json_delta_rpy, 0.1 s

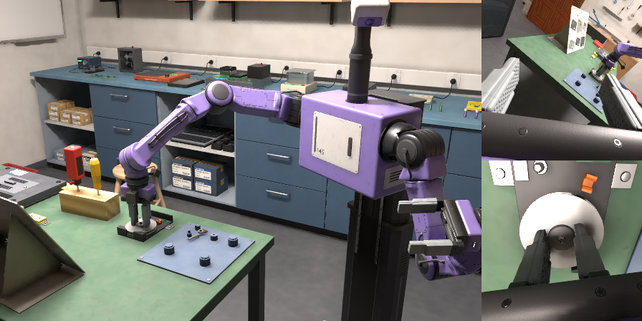R 646 -290 28, 0 0 -100, -64 77 0, 30. L 368 457 257, 78 -62 -7, -56 -75 36, 94. Base. Camera 1106 972 698, -52 -79 -34, -84 55 0

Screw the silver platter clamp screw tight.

{"right": {"rotation": {"roll": 0.0, "pitch": 0.0, "yaw": -12.2}, "grip": 0.20}}
